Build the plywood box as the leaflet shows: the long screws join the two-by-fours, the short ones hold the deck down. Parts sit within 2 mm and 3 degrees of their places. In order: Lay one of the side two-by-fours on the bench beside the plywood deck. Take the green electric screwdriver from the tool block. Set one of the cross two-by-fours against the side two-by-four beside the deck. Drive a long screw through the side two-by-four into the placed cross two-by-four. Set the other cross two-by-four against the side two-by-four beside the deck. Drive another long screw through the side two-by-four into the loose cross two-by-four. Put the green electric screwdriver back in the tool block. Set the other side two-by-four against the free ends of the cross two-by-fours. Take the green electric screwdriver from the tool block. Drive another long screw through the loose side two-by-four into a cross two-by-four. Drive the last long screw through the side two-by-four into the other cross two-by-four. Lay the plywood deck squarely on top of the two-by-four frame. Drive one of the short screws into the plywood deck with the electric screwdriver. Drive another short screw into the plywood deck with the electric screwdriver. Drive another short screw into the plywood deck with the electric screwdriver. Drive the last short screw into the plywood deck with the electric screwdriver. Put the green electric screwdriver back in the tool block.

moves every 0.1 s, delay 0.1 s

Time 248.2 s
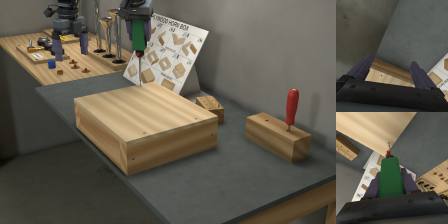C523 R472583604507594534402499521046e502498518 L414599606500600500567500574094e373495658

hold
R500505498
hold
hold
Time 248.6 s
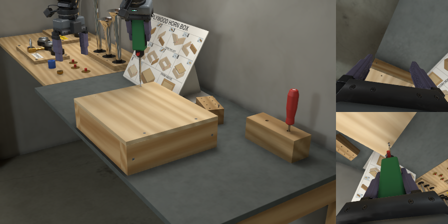C523 R472583605506594533402499521046e502498518 L414599606500600500567500574094e373495658

hold
R501506498
hold
R500506498
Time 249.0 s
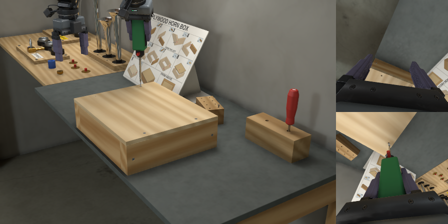C523 R472583605506594533402499521046e502498518 L414599606500600500567500574094e373495658

hold
R500507498
hold
hold
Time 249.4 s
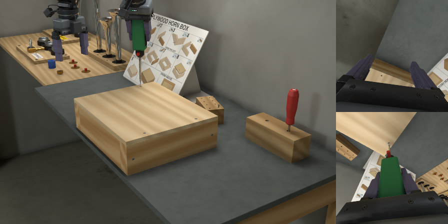C523 R472583605506594533402499521046e502498518 L414599606500600500567500574094e373495658

hold
hold
hold
hold
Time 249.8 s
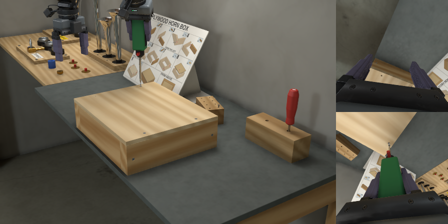C523 R472583605506594533402499521046e502498518 L414599606500600500567500574094e373495658

hold
R500505498
R500504498
hold
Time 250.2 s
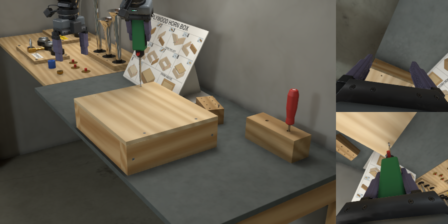C523 R472583604506594533402499521046e502498518 L413599606500600500567500574094e373495658

R501504498
R502504498
hold
R501504499
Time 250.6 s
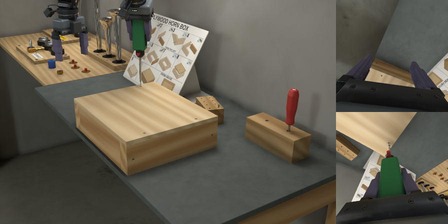C523 R472583604506594534402499521046e502498518 L413599606500600500567500574094e373495658

R501504500
hold
R500505500
hold
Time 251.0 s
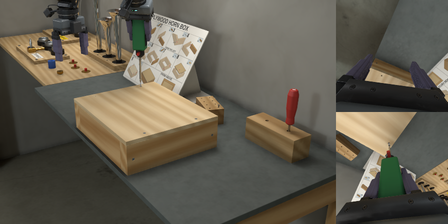C523 R472583605506594533402499521046e501498519 L414599606500600500567500574094e373495658

R499505499
R499505498
R499505498
hold
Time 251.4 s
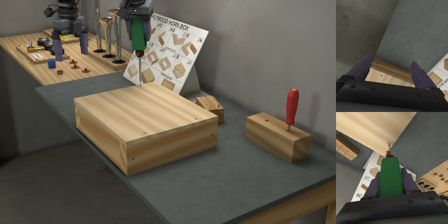C523 R471583605507594533402500521046e501498519 L414599606500600500567500574094e373495658

R500506497
R501506497
hold
R501506498
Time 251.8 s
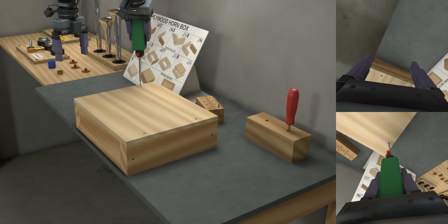C523 R472583604507594534402499521046e502498518 L414599606500600500567500574094e373495658

R501506499e499500502
Re499500502
hold
hold
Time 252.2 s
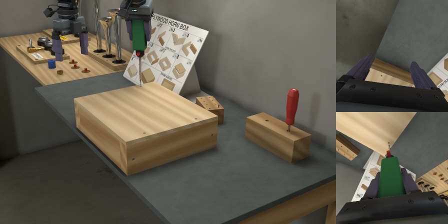C523 R472583605506594533402499521046e502497519 L414599606500600500567500574094e373495658

hold
hold
hold
hold
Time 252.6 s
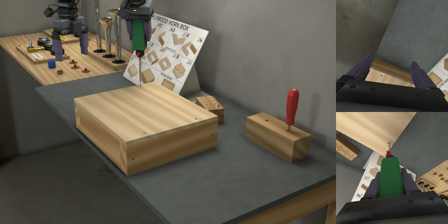C523 R472583605506594533402499521046e502497519 L414599606500600500567500574094e373495658

hold
hold
R500505498
R500504498
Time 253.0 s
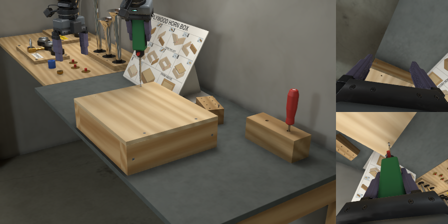C523 R472583605506594533402499521046e502497519 L414599606500600500567500574094e373495658

hold
R501504498
hold
R502505499
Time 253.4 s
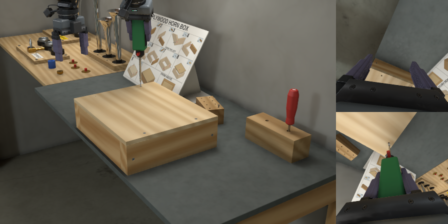C523 R472583604506594534402499521046e502497518 L413599606500600500567500574094e373495658

hold
R501505500
hold
R500505500
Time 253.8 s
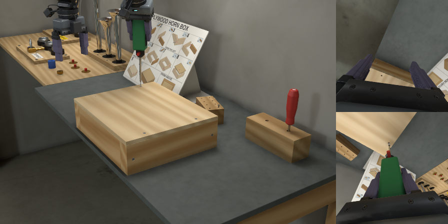C523 R472583605506594533402499521046e502497519 L414599606500600500567500574094e373495658

R499505499
hold
R499506498
R499506498
